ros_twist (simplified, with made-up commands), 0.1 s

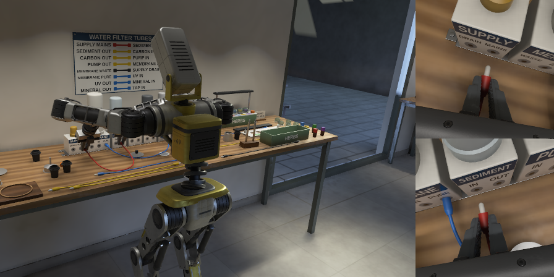R 587 31 58, 50 -3 -87, -6 -100 0, 13. L 590 227 56, 50 3 -87, 6 -100 0, 13. Base. Camera -1174 802 727, 75 -58 -31, -59 -80 7

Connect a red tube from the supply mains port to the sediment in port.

right_twist: {linear: {x: 0.068, y: 0.001, z: -0.036}, angular: {x: 0.01, y: -0.04, z: 0.12}}
right_gripper: {position: 0.000}
left_twist: {linear: {x: 0.065, y: -0.003, z: -0.031}, angular: {x: 0.01, y: 0.01, z: -0.13}}
left_gripper: {position: 0.000}
cmd_vel: {linear: {x: 0.000, y: 0.000}, angular: {z: 0.00}}
